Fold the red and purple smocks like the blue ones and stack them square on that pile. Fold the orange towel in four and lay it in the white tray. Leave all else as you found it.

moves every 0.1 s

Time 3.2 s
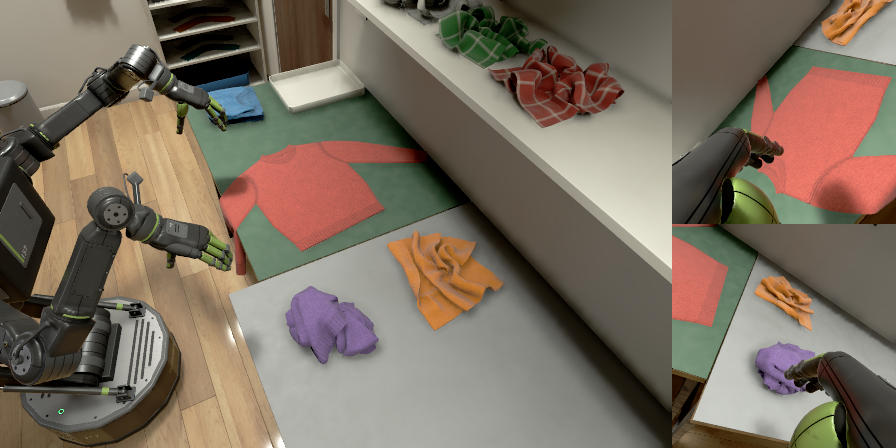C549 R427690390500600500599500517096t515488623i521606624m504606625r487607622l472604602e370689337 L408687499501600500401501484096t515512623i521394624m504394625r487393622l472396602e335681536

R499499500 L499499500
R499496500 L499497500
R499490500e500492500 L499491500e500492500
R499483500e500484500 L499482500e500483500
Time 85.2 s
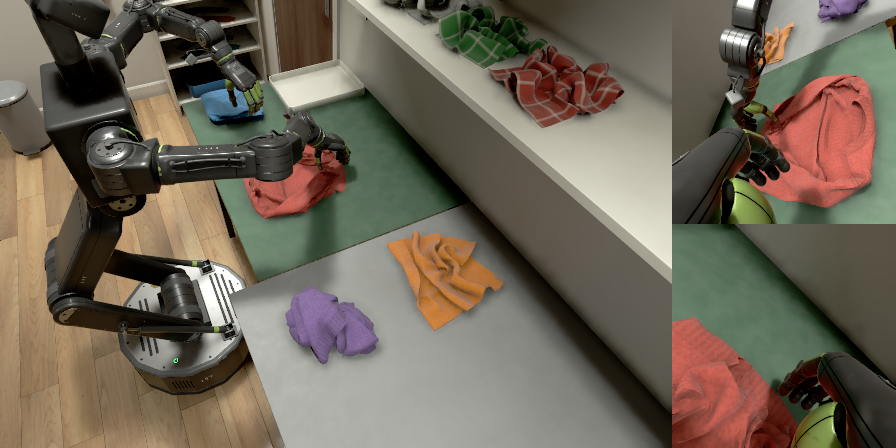C549 R495736521500600500581500559056t515511625i521582625m504582626r488582622l472584609e464659435 L428703546500600500418500557055t515488624i521418625m504418626r487418622l472416610e347658603

R497472490500498500500
R497477487500498500500
R498482484500498500500e500485483
R499484481500498501500
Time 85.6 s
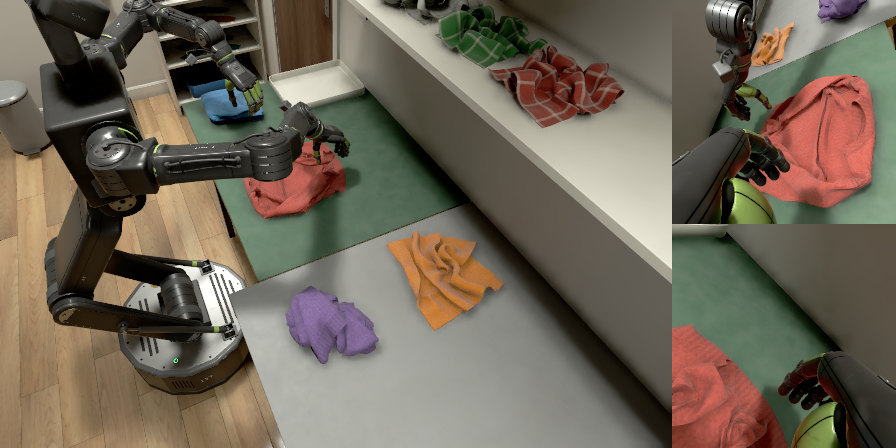C549 R494726516501600500579499561056t515511625i521582625m504582626r488582622l472584609e465652428 L428703546500600500418500557055t515488624i521418625m504418626r487418622l472416610e347658603

R499485476500498501500
R499485472 L500498499
R500488467500499500500
R501490464500498500500
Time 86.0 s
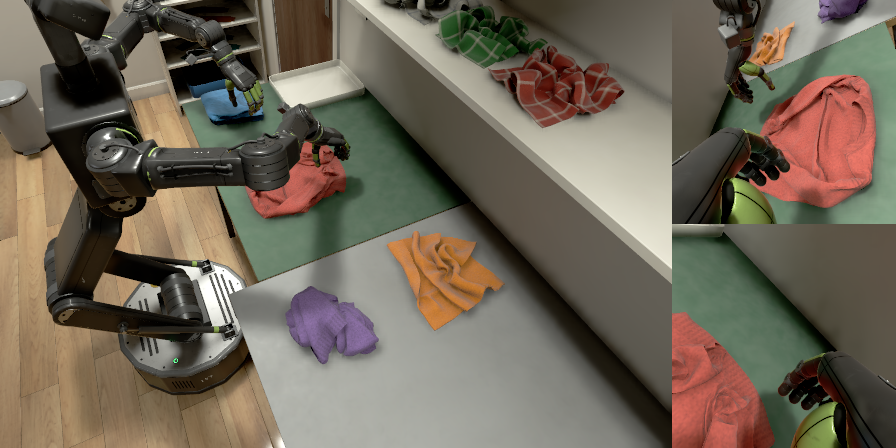C549 R494720505500600500578499563056t515511625i521582625m504582626r488582622l472584609e464648416 L428703546500600500418500557055t515488624i521418625m504418626r487418622l472416610e347658603

R501493462
R501495464
R500497470
R500498478
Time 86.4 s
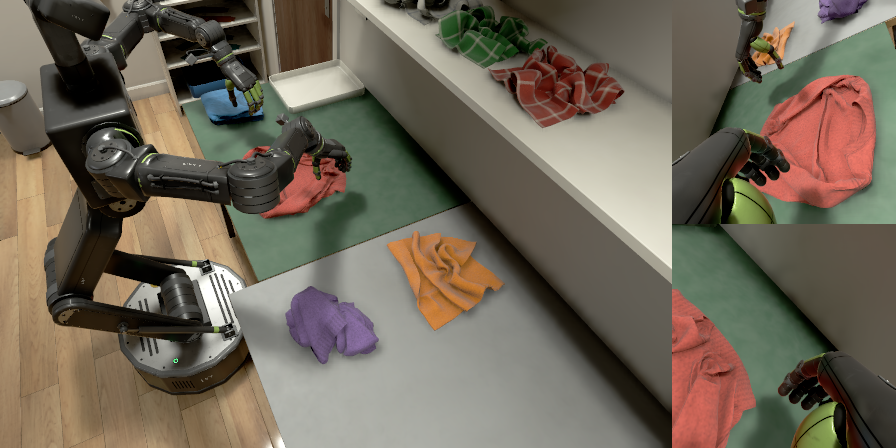C549 R495718489500600500577499564056t515511625i521582625m504582626r488582622l472584609e460648401 L428703546500600500418500557055t515488624i521418625m504418626r487418622l472416610e347658603

R500498486
hold
R499499499
hold
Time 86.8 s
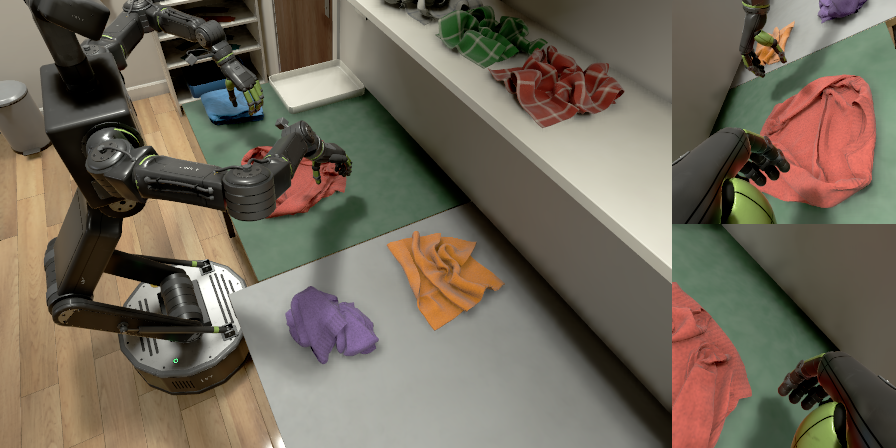C549 R495718486500600500577500564056t515511625i521582625m504582626r488582622l472584609e459648398 L428703546500600500418500557055t515488624i521418625m504418626r487418622l472416610e347658603

hold
R499499499500499500500
hold
R499499500500500501500
R496500502502501502500
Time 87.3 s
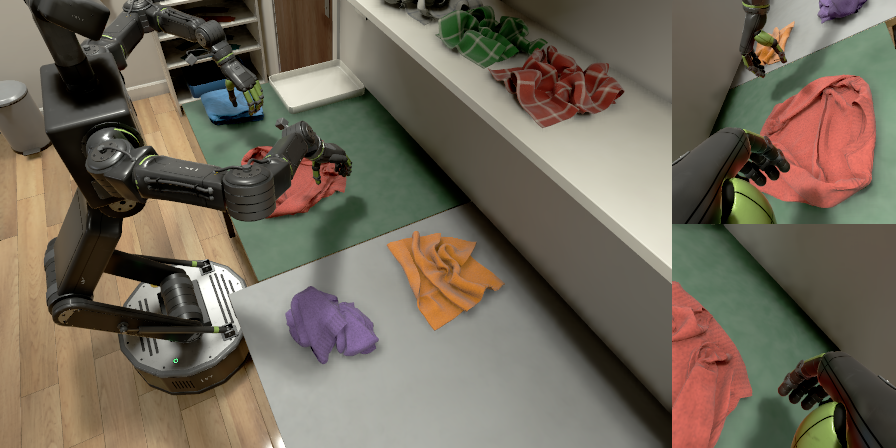C549 R495718486500600500576500564056t515511625i521582625m504582626r488582622l472584609e459648398 L428703546500600500418500557055t515488624i521418625m504418626r487418622l472416610e347658603

R492500505504502505500
R488501507506504508500e501500502
R486500509508505510500e501501502
R482500511510506513500e500502499
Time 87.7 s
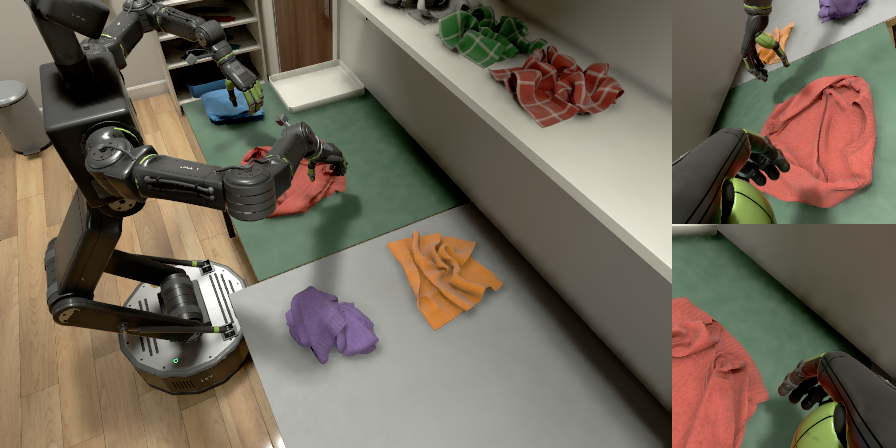C549 R490718490489599509579503561056t515511625i521582625m504582626r488582622l472584609e459648398 L428702546500600500418500557055t515488624i521418625m504418626r487418622l472416610e347658603

R479500513512507516500
R477497516513508519500
R476494518515510522500
R475490519516512524500e500506499
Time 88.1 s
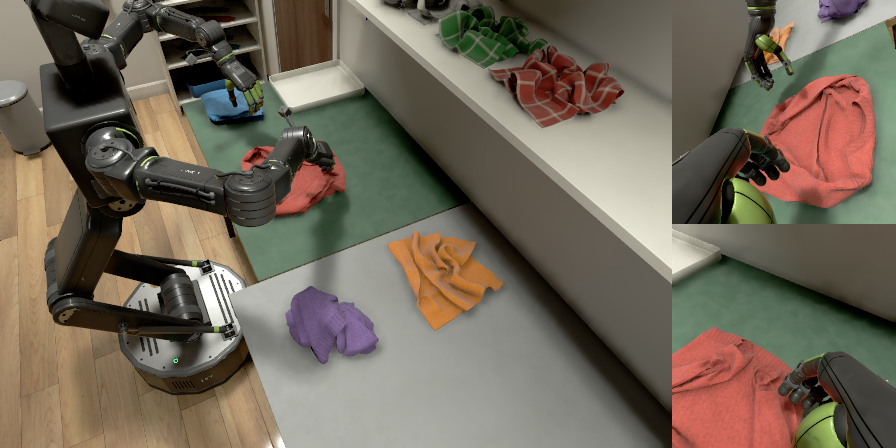C549 R479717498464588531584516552056t515511625i521582625m504582626r488582622l472584609e459652397 L428703546500600500418500557055t515488624i521418625m504418626r487418622l472416610e347658603

R476487520517514527500e500505499
R477483522518516529500e500507499
R480479521518517532500e499510496
R485475519518518534500e499512497
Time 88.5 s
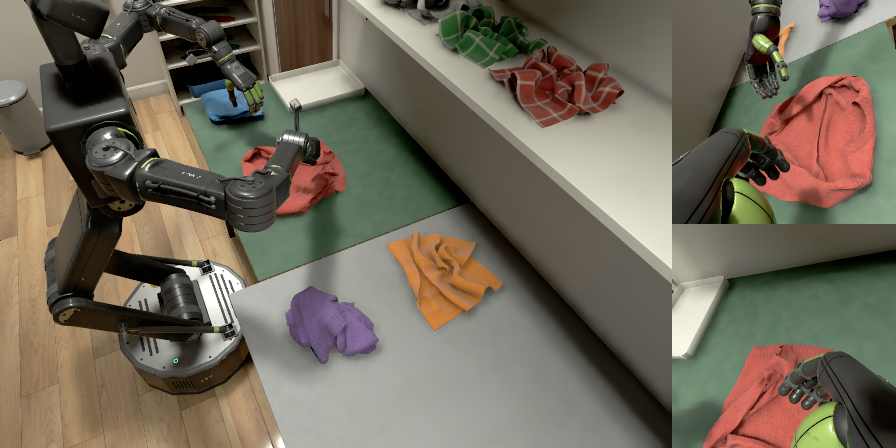C549 R469709508443554562582541539056t515511625i521582625m504582626r488582622l472584609e459654396 L428703546500600500418500557055t515488624i521418625m504418626r487418622l472416610e347658603

R492472518519521537500e499511496
R498470516519522539500e499511497
R505470512518523540500e498512496
R511472507517524542500e497513494
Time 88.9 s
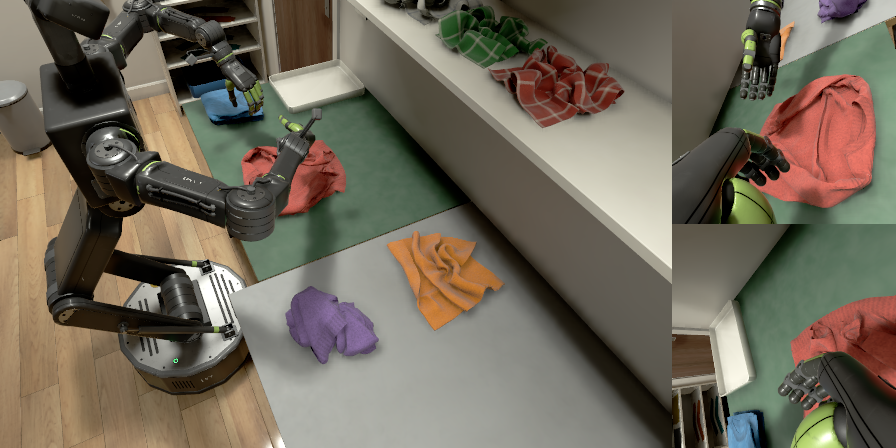C549 R468694517453500588559575531056t515511625i521582625m504582626r488582622l472584609e458659394 L428703546500600500418500557055t515488624i521418625m504418626r487418622l472416610e347658603

R517475503517523543500e497512494
R522480498516523543500e497509494
R525483493514523543500
R525487489513522542500
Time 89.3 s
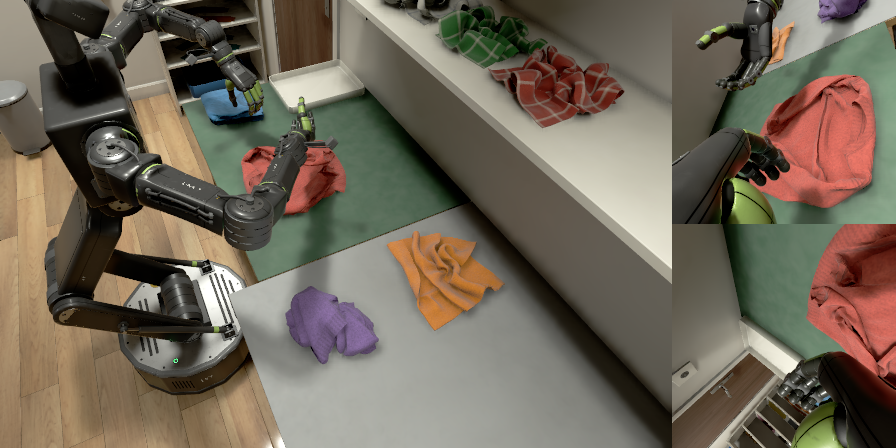C549 R480683516501461592514591538056t515511625i521582625m504582626r488582622l472584609e457662391 L428703546500600500418500557055t515488624i521418625m504418626r487418622l472416610e347658603

R525494486512522541500
R524500483511522541500e496506494
R522506481510521541500e495506491
R518513480509521541500
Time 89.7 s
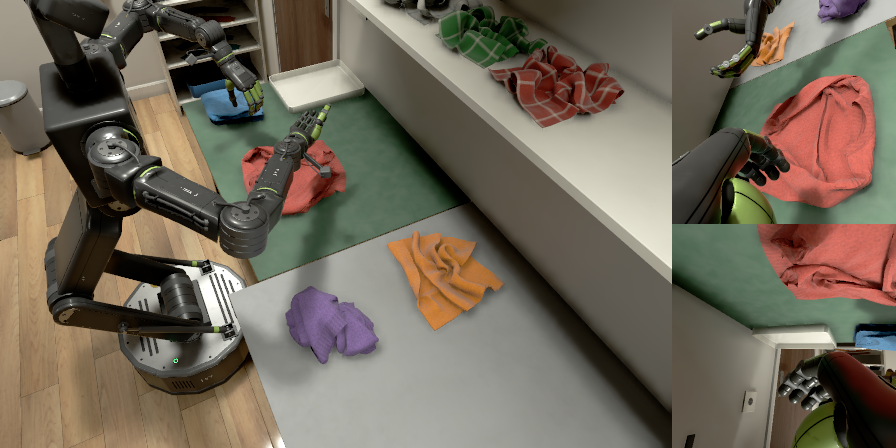C549 R493684509555465576474579556056t515511625i521582625m504582626r488582622l472584609e455664388 L428703546500600500418500557055t515488624i521418625m504418626r487418622l472416610e347658603

R514518478508521541500
R508522478507520540500e496503494
R503524478506520539500e496503494
R497527478505520539500e496503494
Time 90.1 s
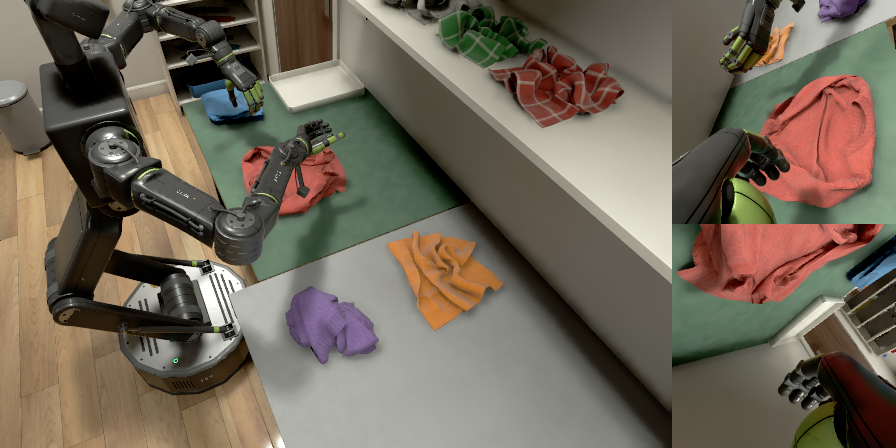C549 R499695498586504550454548575056t515511625i521582625m504582626r488582622l472584609e453664384 L428703546500600500418500557055t515488624i521418625m504418626r487418622l472416610e347658603

R491528478503519538500e496502494
R486528479502517537500e496501494
R481525481502516535500e496499493
R476523483501516533500e497500496
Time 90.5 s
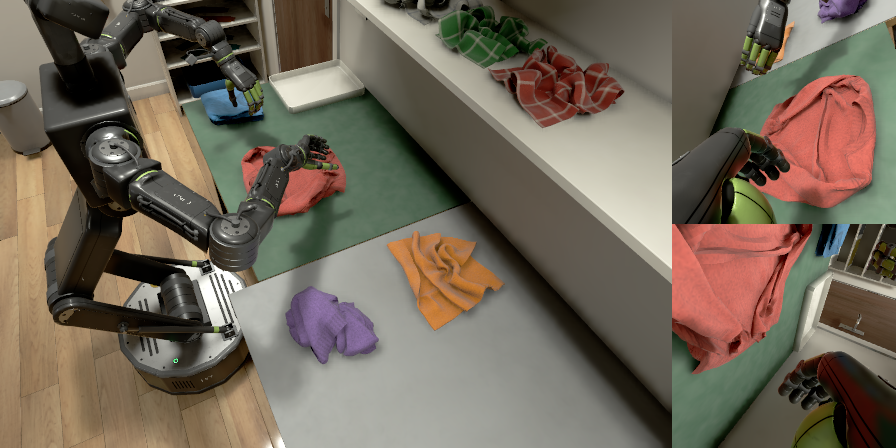C549 R493709488581551528458518589056t515511625i521582625m504582626r488582622l472584609e451665381 L428703546500600500418500557055t515488624i521418625m504418626r487418622l472416610e347658603

R473520484499514532500e497501496
R471517485499513531500e497501497
R470514486498512529500e497501496
R470511488498511526500
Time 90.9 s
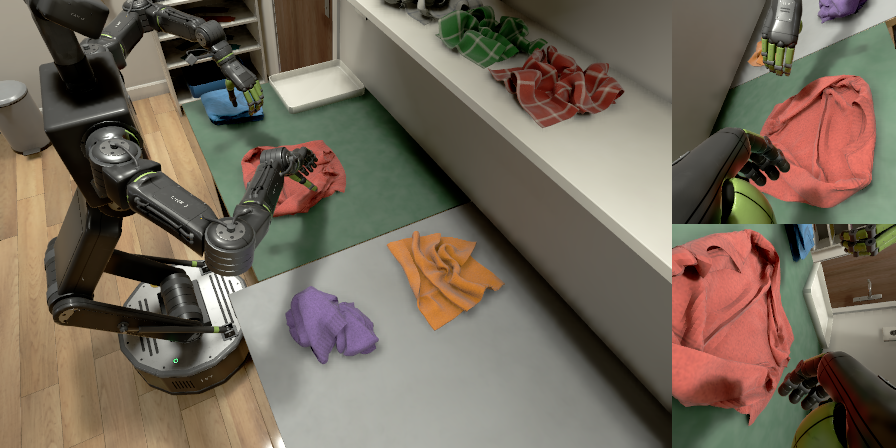C549 R480719481553584513472503596056t515511625i521582625m504582626r488582622l472584609e449665379 L428703546500600500418500557055t515488624i521418625m504418626r487418622l472416610e347658603

R470508489498509524500
R472505491497508522500
R474503492497507520500
R477501493498506517500
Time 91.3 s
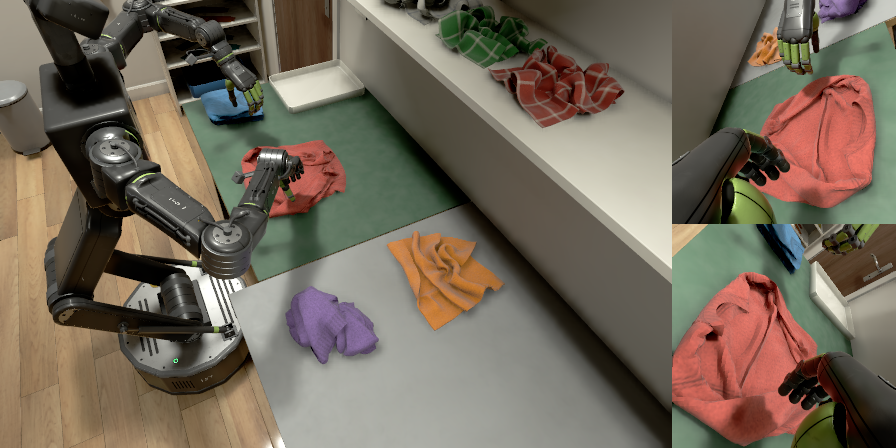C549 R466723476522597504484499599056t515511625i521582625m504582626r488582622l472584609e448665377 L428703546500600500418500557055t515488624i521418625m504418626r487418622l472416610e347658603

R480500494498505515500
R483499495498503512500
R486498496498502509500
R490498497499502507500
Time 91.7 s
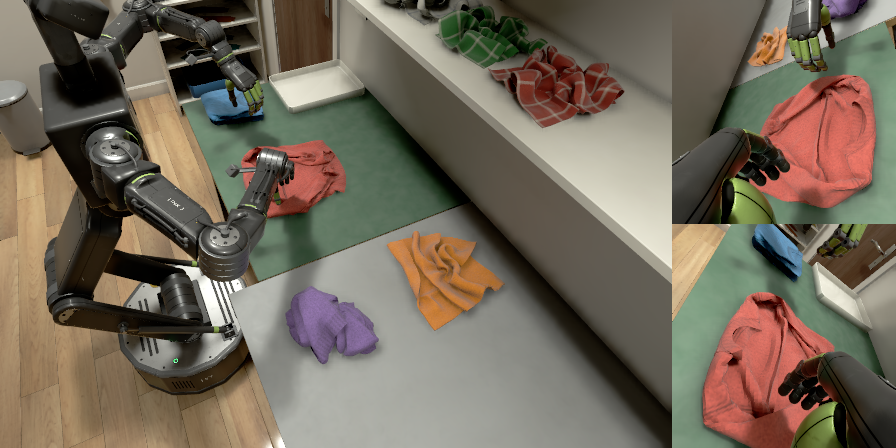C549 R458723474504600501490500599056t515511625i521582625m504582626r488582622l472584609e447665376 L428703546500600500418500557055t515488624i521418625m504418626r487418622l472416610e347658603

R494499498499501504500
R497500499
R498499500
R499499500500500500500
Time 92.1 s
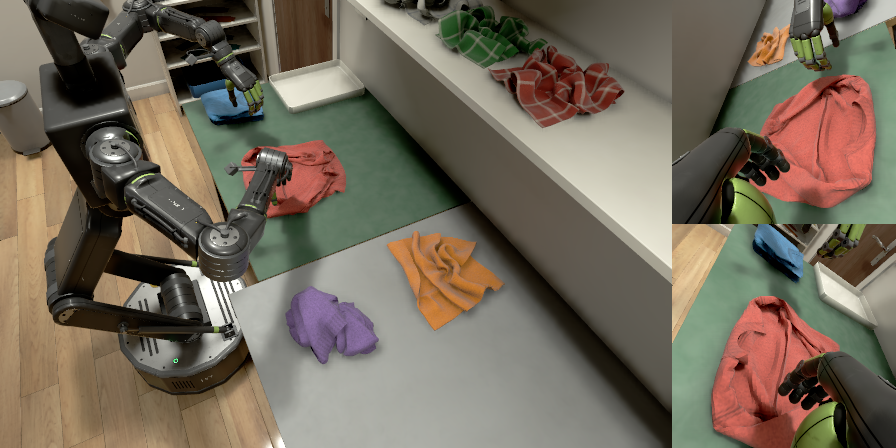C549 R457723474500600500491500600056t515511625i521582625m504582626r488582622l472584609e447665376 L428703546500600500418500557055t515488624i521418625m504418626r487418622l472416610e347658603

hold
R499499500
hold
hold
R498499500
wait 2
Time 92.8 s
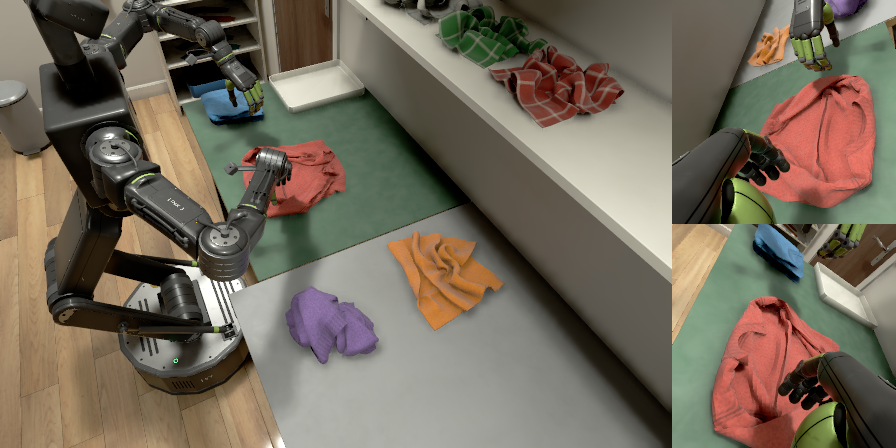C549 R456723474500600500491500600056t515511625i521582625m504582626r488582622l472584609e447665376 L428703546500600500418500557055t515488624i521418625m504418626r487418622l472416610e347658603

R497500502 L499504494500502500500
R494502504500498500500 L500510487500505500500
R491504506500496500500 L501517480500508500500
R489506507500495500500 L501522476500509500500
